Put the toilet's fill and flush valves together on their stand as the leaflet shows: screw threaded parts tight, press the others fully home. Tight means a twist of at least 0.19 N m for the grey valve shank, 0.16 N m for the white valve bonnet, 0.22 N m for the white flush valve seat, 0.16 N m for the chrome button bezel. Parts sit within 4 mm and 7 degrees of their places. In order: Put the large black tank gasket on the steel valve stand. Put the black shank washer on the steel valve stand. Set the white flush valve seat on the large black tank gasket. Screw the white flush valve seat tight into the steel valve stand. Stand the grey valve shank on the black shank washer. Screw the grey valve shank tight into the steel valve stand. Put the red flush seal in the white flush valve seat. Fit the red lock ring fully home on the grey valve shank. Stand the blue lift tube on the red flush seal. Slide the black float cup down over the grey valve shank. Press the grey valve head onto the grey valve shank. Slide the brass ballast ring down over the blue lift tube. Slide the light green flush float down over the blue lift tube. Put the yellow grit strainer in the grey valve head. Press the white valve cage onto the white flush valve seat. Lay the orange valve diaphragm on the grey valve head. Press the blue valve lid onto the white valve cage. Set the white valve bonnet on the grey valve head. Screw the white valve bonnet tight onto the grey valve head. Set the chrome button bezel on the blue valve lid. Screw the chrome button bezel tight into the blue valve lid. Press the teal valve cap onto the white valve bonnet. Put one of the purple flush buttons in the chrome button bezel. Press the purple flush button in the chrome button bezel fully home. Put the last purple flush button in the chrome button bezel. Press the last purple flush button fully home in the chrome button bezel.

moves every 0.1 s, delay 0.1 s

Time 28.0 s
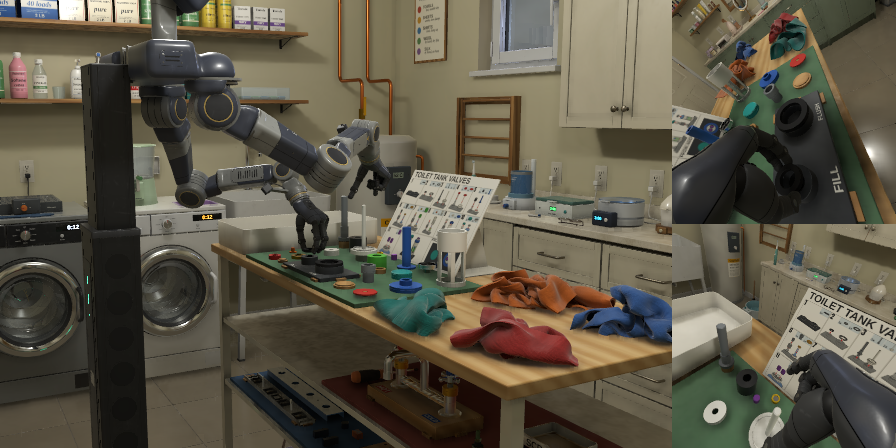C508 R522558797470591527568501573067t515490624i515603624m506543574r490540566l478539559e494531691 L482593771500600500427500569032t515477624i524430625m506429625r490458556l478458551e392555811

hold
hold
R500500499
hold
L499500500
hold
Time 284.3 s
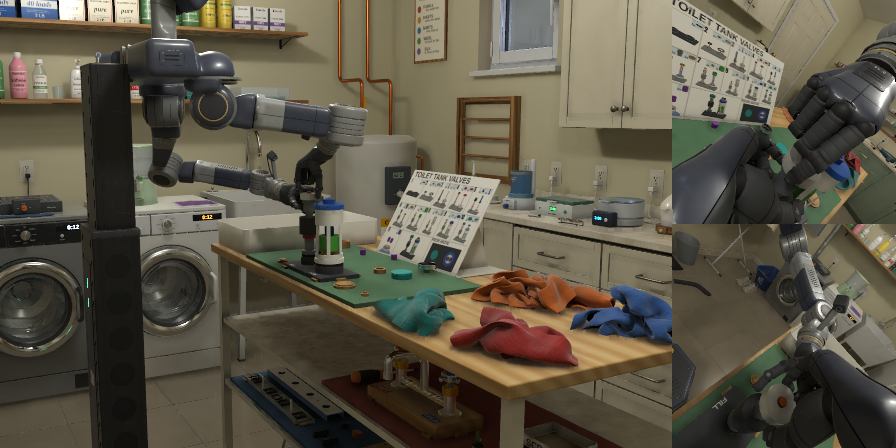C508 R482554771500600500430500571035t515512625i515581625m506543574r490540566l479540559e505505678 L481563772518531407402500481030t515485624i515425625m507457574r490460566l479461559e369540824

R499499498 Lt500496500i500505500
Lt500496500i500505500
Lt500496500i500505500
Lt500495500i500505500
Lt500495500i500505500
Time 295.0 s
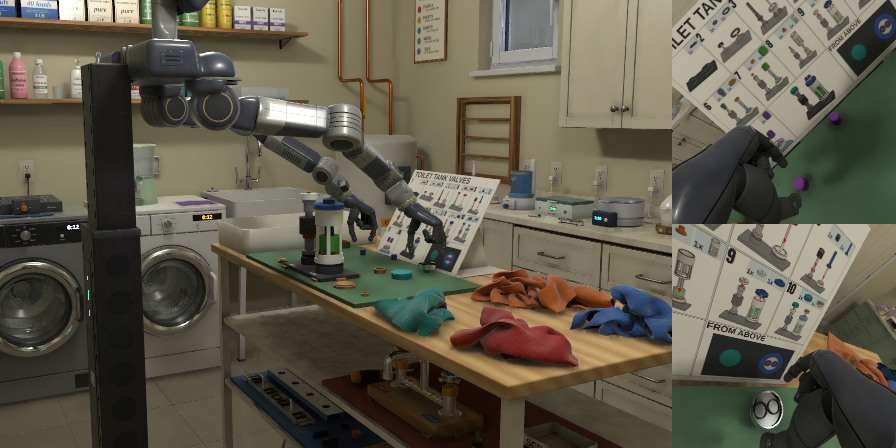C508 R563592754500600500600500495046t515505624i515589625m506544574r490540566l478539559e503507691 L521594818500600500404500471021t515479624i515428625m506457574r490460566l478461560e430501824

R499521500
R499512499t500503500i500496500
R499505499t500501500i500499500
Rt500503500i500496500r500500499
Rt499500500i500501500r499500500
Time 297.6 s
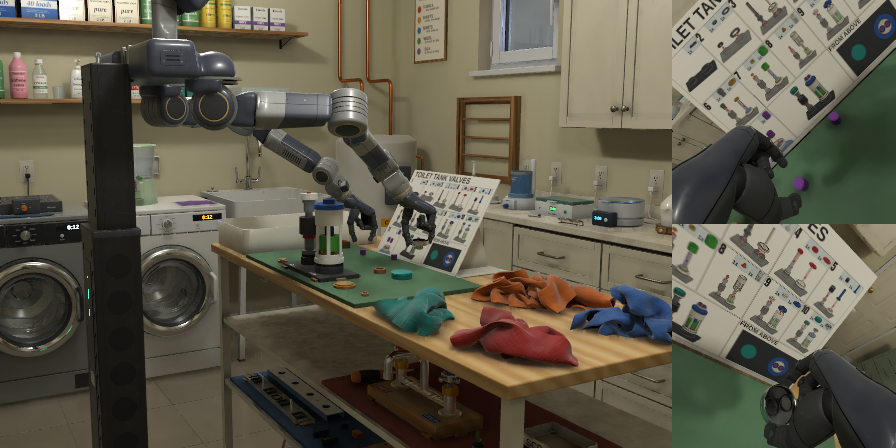C508 R556582752501600499593500536030t515515624i515577625m507544563r491541557l478541552e506498678 L521594818500600500404500471021t515479624i515428625m506457574r490460566l478461560e430501824

R474473496501463501500e498487466 Le500503499
R475476496500464501500r500501499
R476477497500465500500
R475478497501464500500
R474480496501463501500
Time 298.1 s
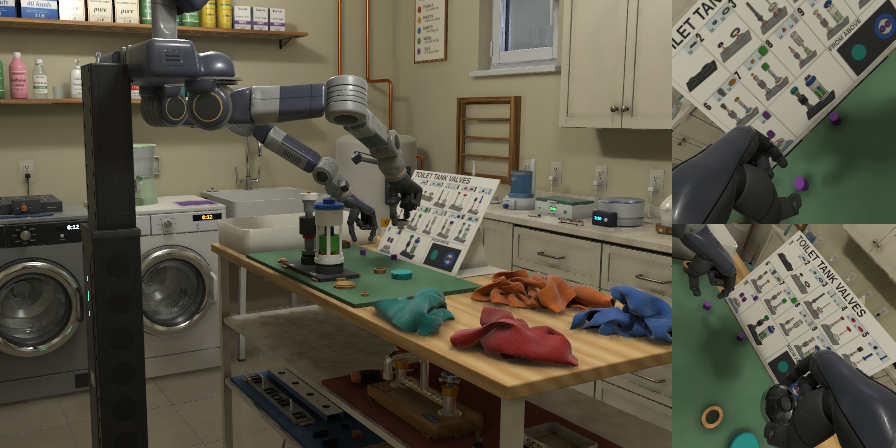C508 R543569750501600499551500586030t515515624i515577625m507545563r490543556l478542550e505491659 L521594818500600500404500471021t515479624i515428625m506457574r490460566l478461560e430501824

R474480496501463501500e497522489
R474480497500463501500e499517499
R474481497500463501500e501512506
R472482497500462501500e502508510
R471481496500462501500e503505514
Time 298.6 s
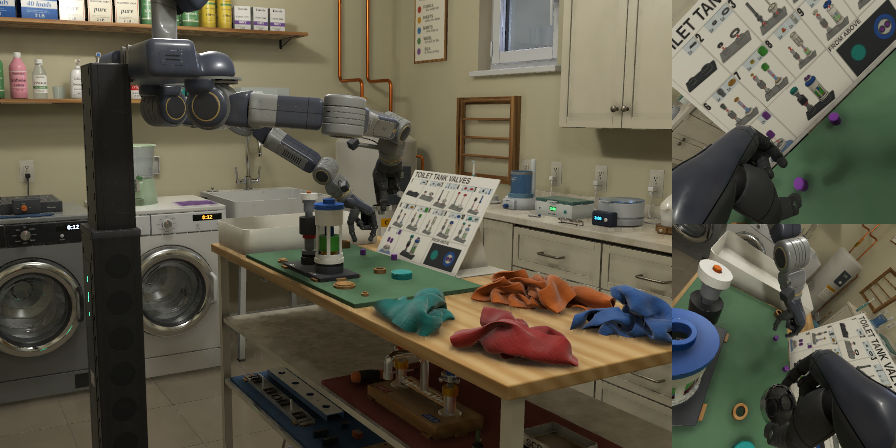C508 R530559748501600500485500599030t515515624i515577625m507545563r490543556l478542550e503500653 L521594818500600500404500471021t515479624i515428625m506457574r490460566l478461560e430501824

R470481496500463501500e504499517
R469481496500463501500e504496519
R467481496500463501500e504496521
R465481496500463501500e504494523
R461482495500463501500e503493521
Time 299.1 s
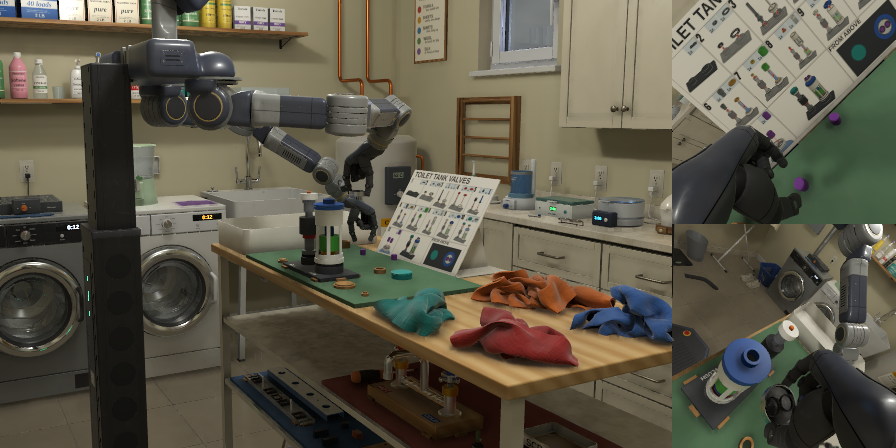C508 R514549746501600500425500566030t515515624i515577625m507545563r490543556l478542550e505499660 L521594818500600500404500471021t515479624i515428625m506457574r490460566l478461560e430501824

R456483494499463501500e502495520
R462494494499470500500e501499516
R472506496500480500500e501504513
R484509497500490501500e500506506
hold
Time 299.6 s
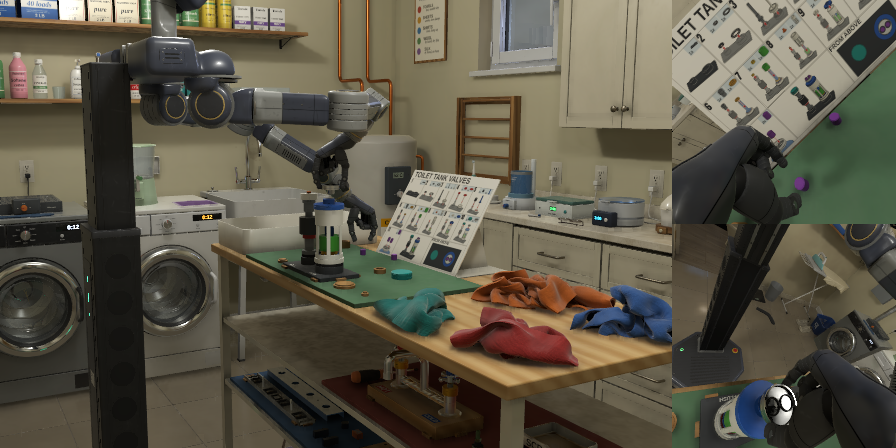C508 R496546744501600500402501520030t515515624i515577625m507545563r490543556l478542550e506497668 L521594818500600500404500471021t515479624i515428625m506457574r490460566l478461560e430501824

hold
hold
hold
R498501500
R499503500
R499504499
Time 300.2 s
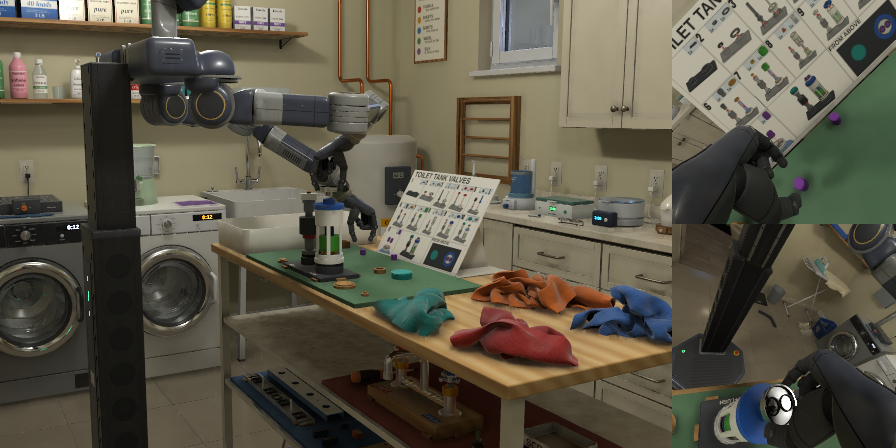C508 R495547743500600500402500519030t515515624i515577625m507545563r490543556l478542550e506498668 L521594818500600500404500471021t515479624i515428625m506457574r490460566l478461560e430501824

R499505499
R499505499
R499505499
R499505499
R499504499
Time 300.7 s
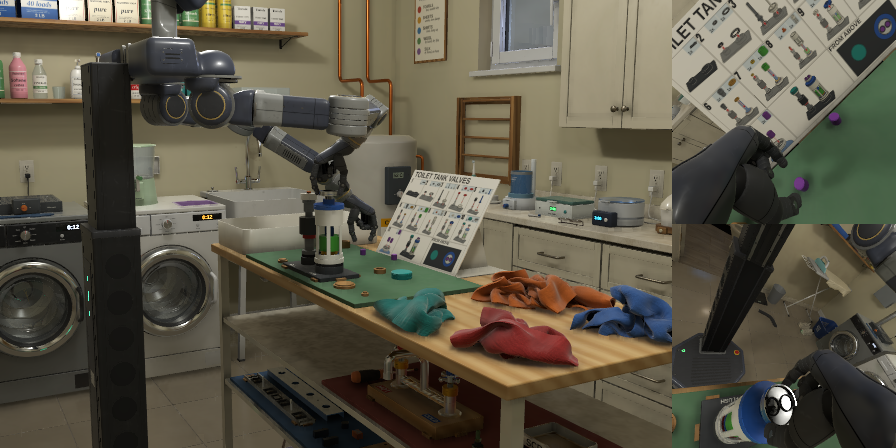C508 R496550743500600500402500519030t515515624i515577625m507545563r490543556l478542550e506500668 L521594818500600500404500471021t515479624i515428625m506457574r490460566l478461560e430501824

hold
hold
R499501500500521500500e498500480
R499501500499543500500
R499501499500552500500e491500452
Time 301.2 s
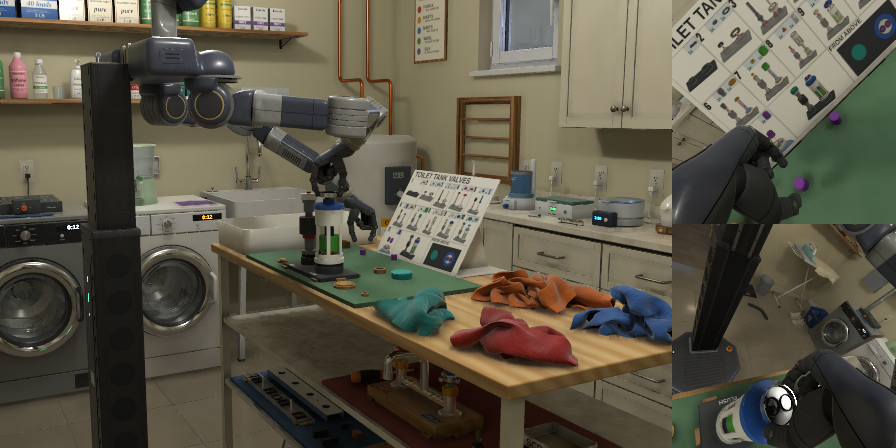C508 R495550744500600500408500539030t515515624i515576625m507545563r490543556l478542550e505500665 L521594818500600499404500471021t515479624i515428625m506457574r490460566l478461560e430501824

R499501499501553500500
R500501499500552500500e488485459
R500501499500551500500t503513498e489466470
R499501499501544500500e491458483
R499501499501536500500
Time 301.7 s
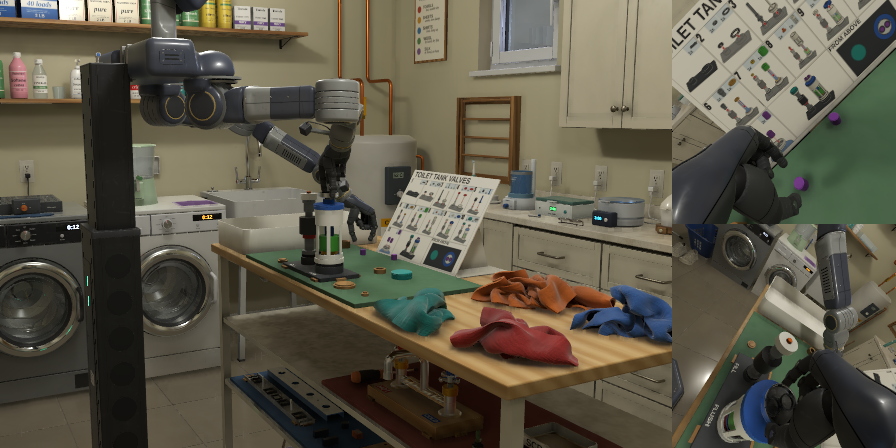C508 R495551744500600499478501598030t515516624i515577625m507545563r490543556l478542550e500492643 L521594818500600500404500471021t515479624i515428625m506457574r490460566l478461560e430501824

R499501499500533500500e496471501
R498501498500532500500e499493503
R498501499500533500500e505519503
R498501499500534500500t501511499e509535508
R499501499500538499500e511531521
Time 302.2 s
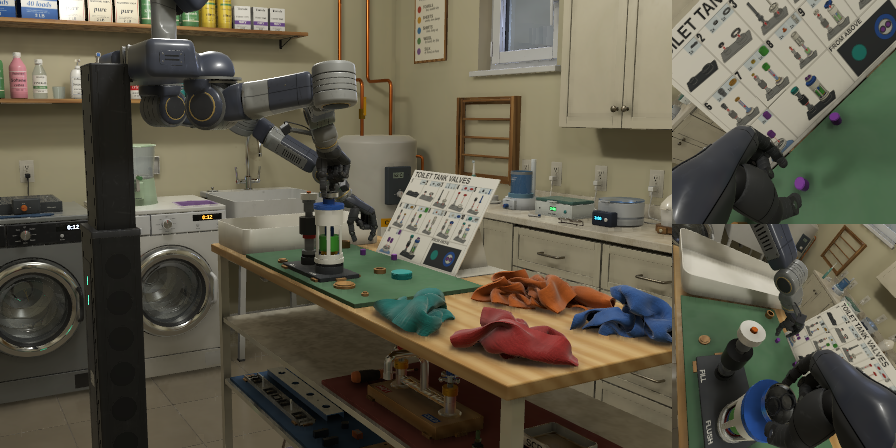C508 R495551744499600500538500592029t515516624i515578625m507545563r490543556l478542550e499484642 L521594818500600499404500471021t515479624i515428625m506457574r490460566l478461560e430501824

R499501499500543499500
R499501499499548500500
R499501499499551500500e513504559
R499501499499552500500
R498501499499552500500e503489562
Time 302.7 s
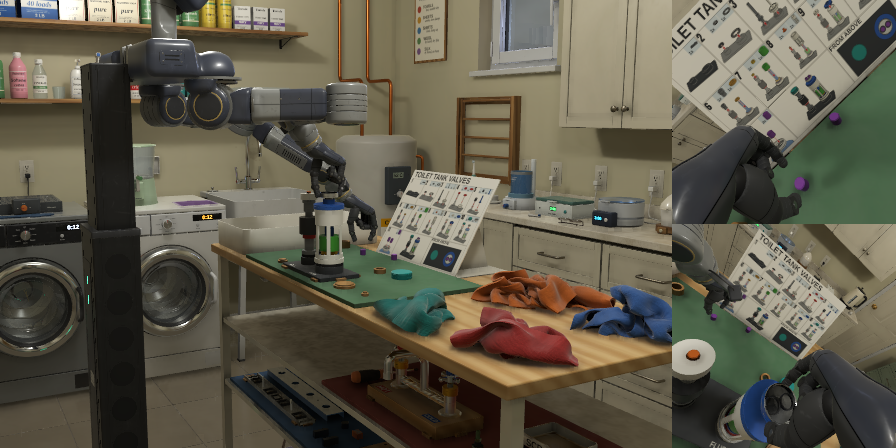C508 R496551744499600501594500533030t515516624i515577625m507545563r490543556l478542550e505493661 L521594818500600500404500471021t515479624i515428625m506457574r490460566l478461560e430501824

R498501498499543499500e498476551
R498500498499523499500
hold
R498501498
hold
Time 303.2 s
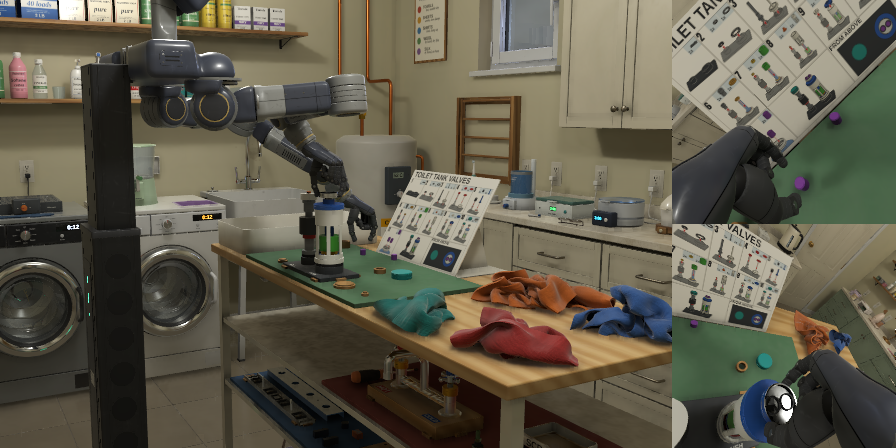C508 R496551744500600500599500484030t516516624i515577625m507545563r490543556l478542550e505488680 L521594818500600499404500471021t515479624i515428625m506457574r490460566l478461560e430502824

R498500499t500506499i500493499e500496501
R499499500500499500500t500501500i500499500e499491501
R499498500500488500500t500499500i500501500e500488489
R499498499500468500500t500497500i500503500
R499499498500453500500t499496500i500503500e499491448
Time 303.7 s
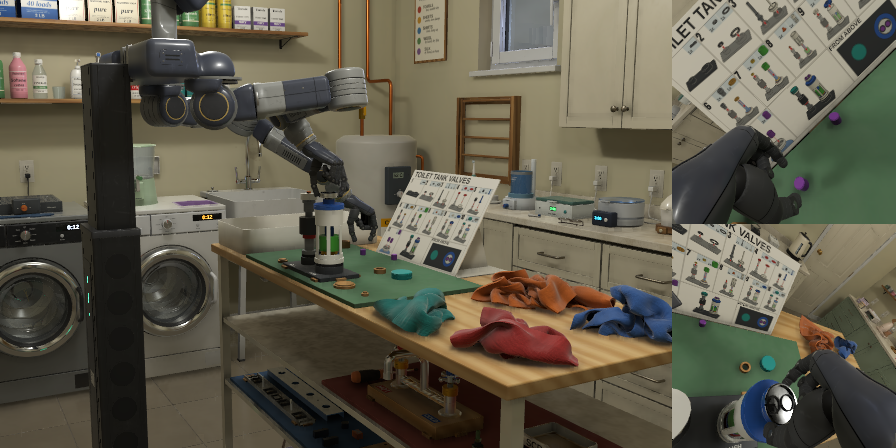C508 R496550744500600500600500498032t516515624i515579625m507545563r490543556l478542550e505485679 L521594818500600499404500471021t515479624i515428625m506457574r490460566l478461560e430501824

R499499498500447500500i500503500
R499499498500448500500m500499503r500499502l500499502e490495440
R499499499501452500500t500499500m500499506r500499504l500499503
R499499500501456500500r500497505l501498506e487497459
R500499500501461500500m500500506r500499506l500499503
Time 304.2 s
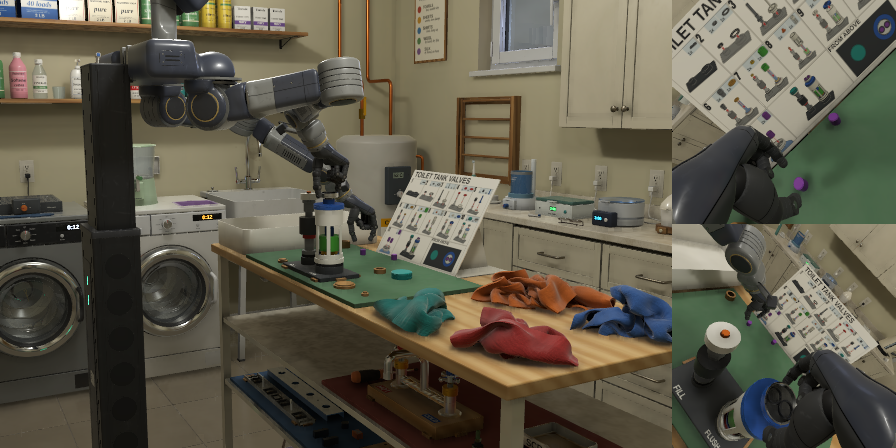C508 R495551743500600499562501579037t515511624i515583625m507544567r490541559l478541553e502482651 L521594818500600500404500471021t515479624i515428625m506457574r490460566l478461560e430502824

R500499500501465500500m500500506
R500499500501467501500r500501503l501498503
R500499500501467500500r500500502
R500499500501466500500r500500502l501499504e503523499
R499499500500465500500m500500501l500500501
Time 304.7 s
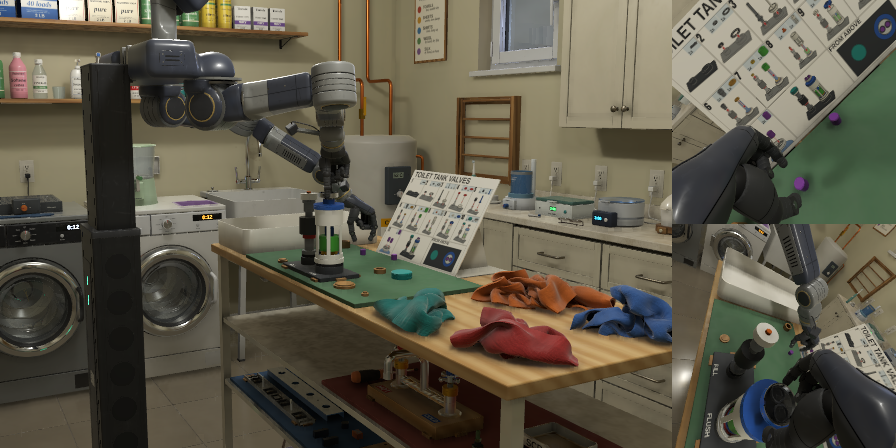C508 R496550743500600500502500600037t515511624i515583625m507544574r490541565l479538558e498484641 L521594818500600500404500471021t515479624i515428625m506457574r490460566l478461560e430502824

R498499500500461500500r500500501l500501501e508531513
R498500500500455500500
R499500500500450500500e512521535
R499500500500447500500
R499499500500446500500e511504551
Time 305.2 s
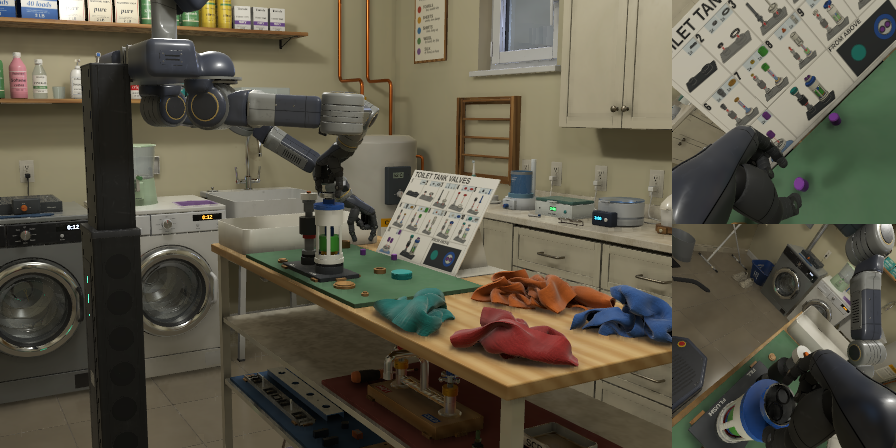C508 R496550743500600500428500570037t515511624i515583625m506544574r490540566l479539559e502498650 L521594818500600500404500471021t515479624i515428625m506457574r490460566l478461560e430501824

R498499500500446500500
R498499500500446499500e504495555
R498500500499447499500
R499500499499457499500e498486544 Le501502499
R500500499499477499500
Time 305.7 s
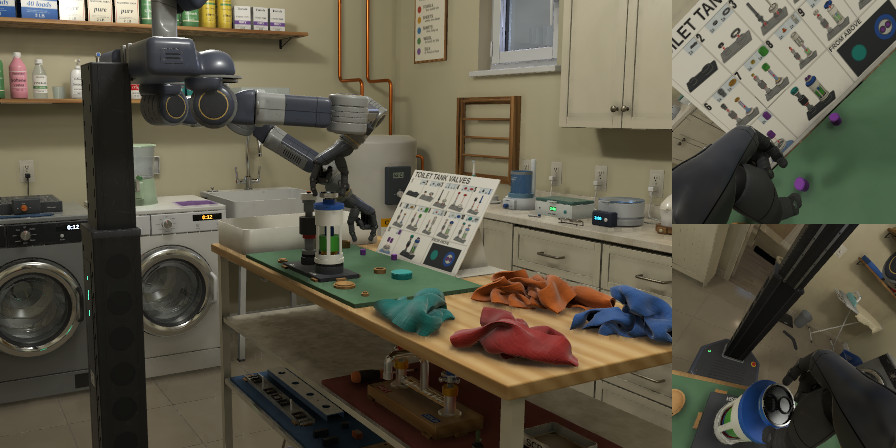C508 R495550744499600501402499479037t515511624i515583625m506544574r490540566l479539559e506499677 L521594818500600500404500471021t515479624i515428625m506457574r490460566l478461560e430501824

hold
hold
R499500498500500499500
hold
hold
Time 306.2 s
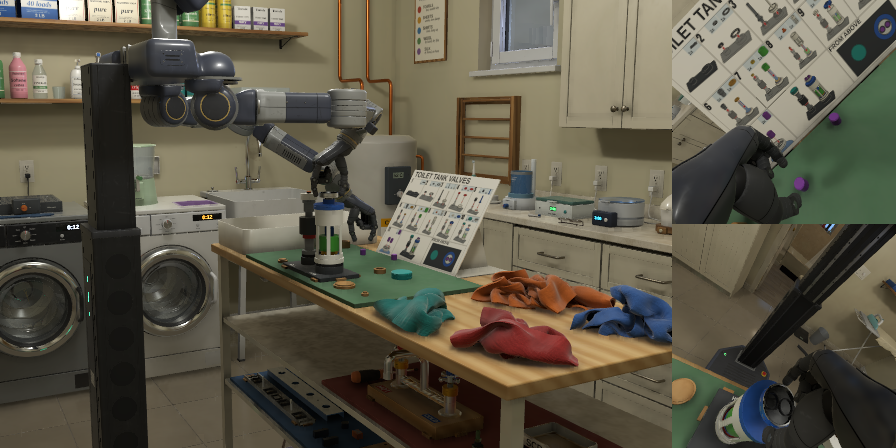C508 R496550744499600500405499467037t515511624i515583625m506544574r490540566l479539559e505496682 L521594818500600500404500471021t515479624i515428625m506457574r490460566l478461560e430501824

hold
Re499510501
Re499516502
Rt500505500i500495500e499515503
hold
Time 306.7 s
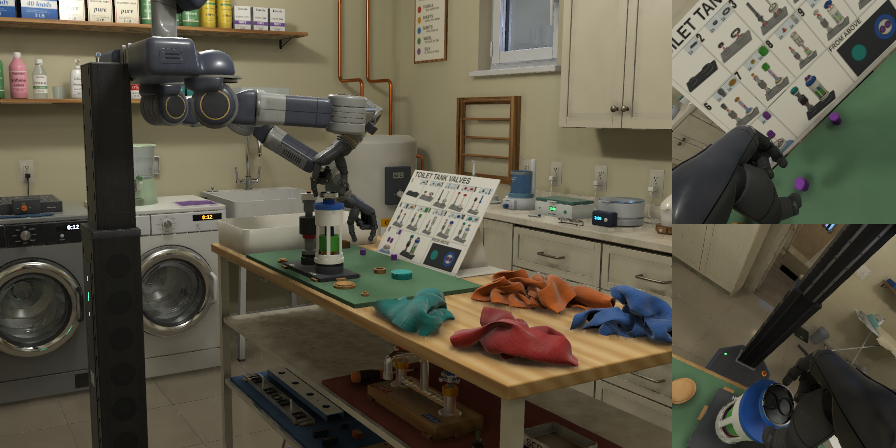C508 R496550744500600500405500468037t515511624i515583625m506544574r490540566l479539559e505499682 L521594818500600500404500471021t515479624i515428625m506457574r490460566l478461560e430501824

Ri500495500
R499499500500501499500t500499500i500495500
Rt500502500i501497500
R499499499500501500500t500507499i501493499m500500498r500500498l500500499
R500499499500506500500t500512499i501489499m500500497r500500497l500500497
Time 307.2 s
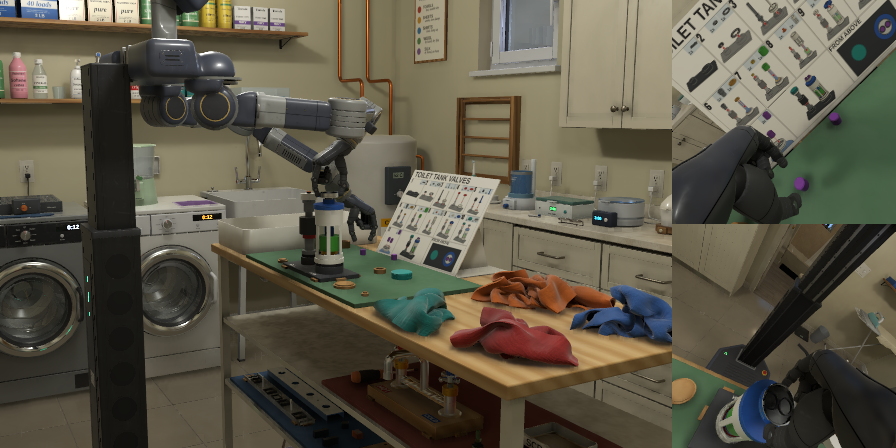C508 R496550744500600500405500468031t515514625i515578626m506544574r490540566l479539559e505501682 L521594818500600500404500471021t515479624i515428625m506457574r490460566l478461560e430501824

R500500499500525500500m500500497l501500497
R499500499501544500500t501512498i501487498m500500497r500500497e501510460
R499500498501552500500m500500497r500500497l501501498
R499500498500554500500m500500497l500500498e495509450
R499500499500554500500t502511499m500500497r500500497l500500498
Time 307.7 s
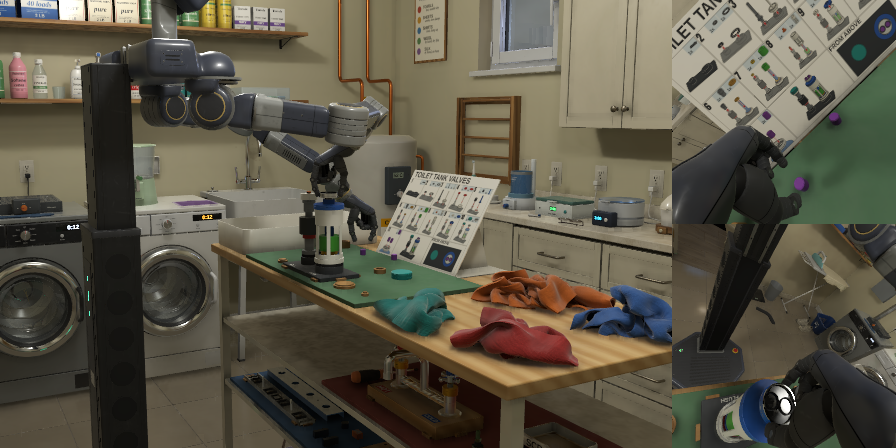C508 R496550744500600500405500532029t514516624i516577625m507544569r490540561l479540556e505505668 L521594818500600500404500471021t515479624i515428625m506457574r490460566l478461560e430501824

R499500499500554500500m500500497l500500498e489501452
R499499499501553500500
R499499499501550500500m500500497r500501497l500501498e489486464
R499500499500545500500
R499500499500540499500
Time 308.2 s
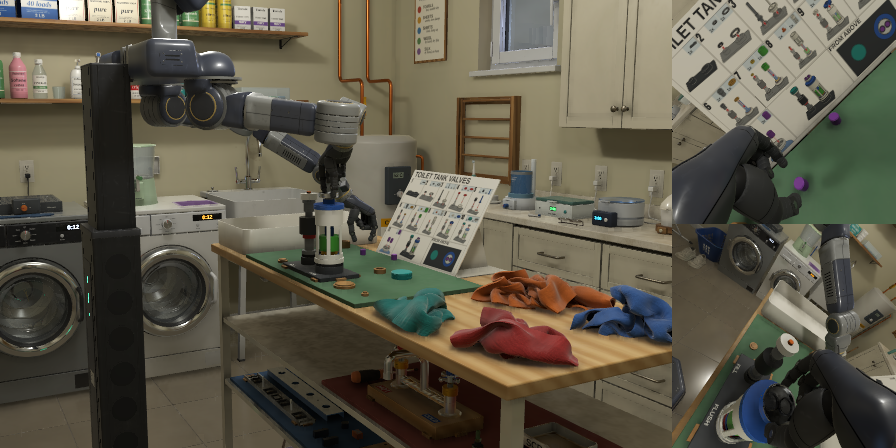C508 R496550744499600500473500596029t515516624i516577625m507544565r490541558l479540553e500503644 L521594818500600500404500471021t515479624i515428625m506457574r490460566l478461560e430501824

R498500499500537499500i500488498m500501498r499501499l500501499
R498500499500537500500e502489502
R498500499500537500500
R498500499499538499500t503512498r500502499
R499500499499542499500
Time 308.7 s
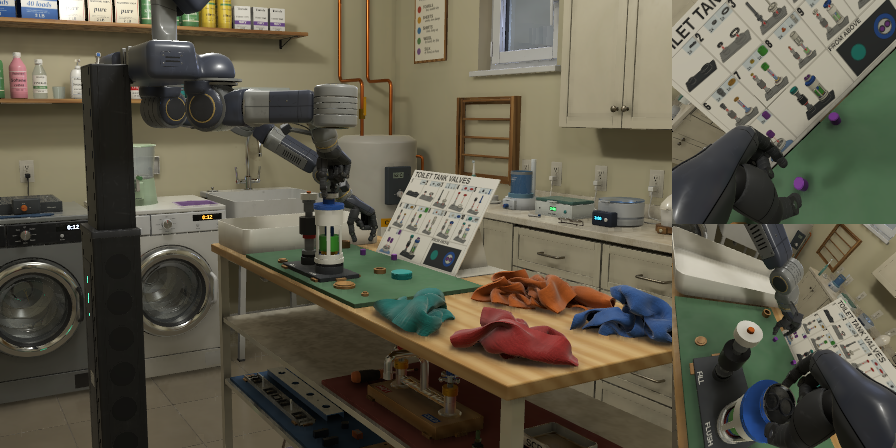C508 R496550744499600500542500591030t515516624i514577625m507545563r490542556l478541551e499495641 L521594818500600500404500471021t515479624i515428625m506457574r490460566l478461560e430502824

R499500500500546499500
R498499500499550499500e516501555
R499499500499553499500t501511499
R499500500499554499500e507498566
R498499500498552499500e501480562
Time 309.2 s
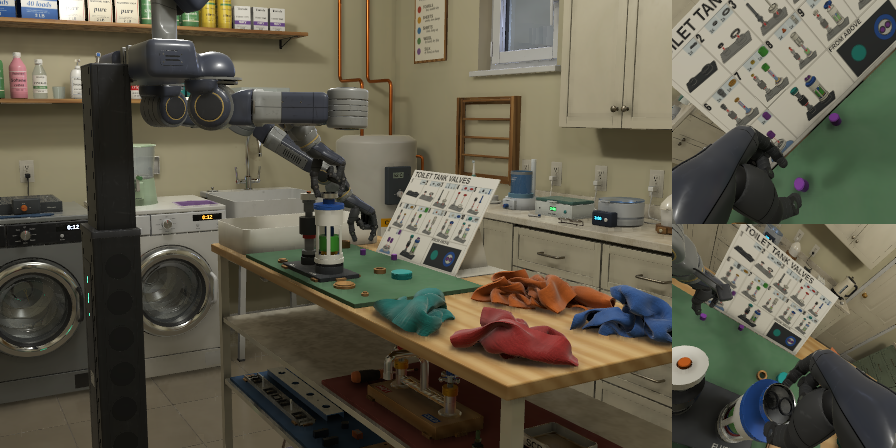C508 R496551744499600501597501523030t516516624i514577625m507545563r490543556l478541551e505496664 L521594818500600500404500471021t515479624i515428625m506457574r490460566l478461560e430501824

R498499500498534499500e498478541
R498499500499513499500
hold
R499499499
Rt501509499i501490499
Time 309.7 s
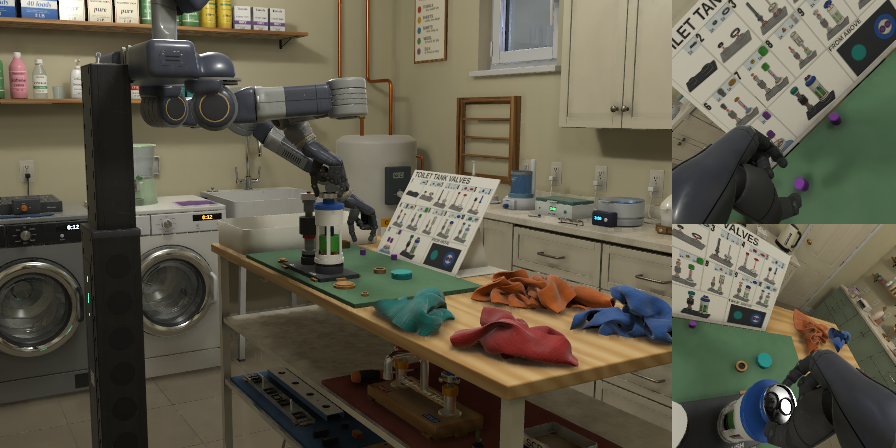C508 R496551744500600501598500483030t515516624i514577625m507545563r490543556l478541551e506490680 L521594818500600500404500471021t515479624i515428625m506457574r490460566l478461560e430501824

R499499500499499500500t500503500i501496500e499495502
R499500500499496500500t499500500i500501500e499488499
R499500500500479500500t500498500i500502500e500482481
R499500499500459500500t500497500i500503500
R499499498500448500500t500496500i500503500
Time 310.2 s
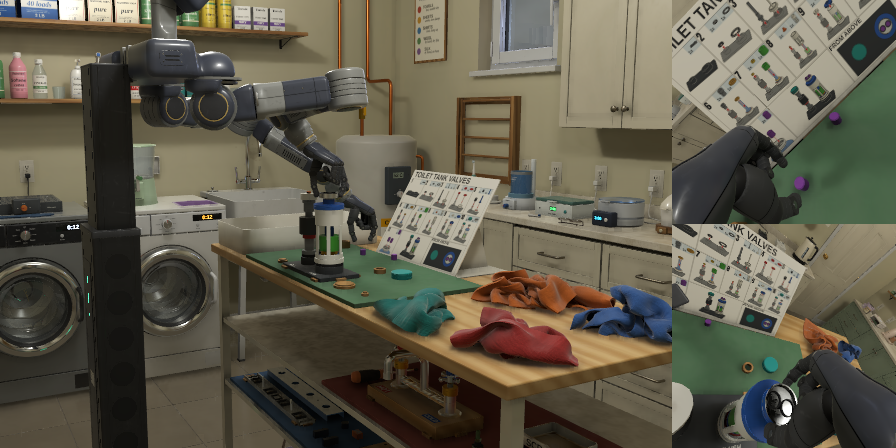C508 R496551744499600500600501505033t515514625i514580625m507545563r490543556l478541551e505485678 L521594818500600499404500471021t515479624i515428625m506457574r490460566l478461560e430501824

R499499497500446500500
R500499498501449500500t500498500m500499505r500498503l500499502e489501440
R500499499501453500500i501501500m500498507r500496505l500498505
R499499500501457500500m500499509r500499505l500499504e487495465
R499499501501462500500r500499503
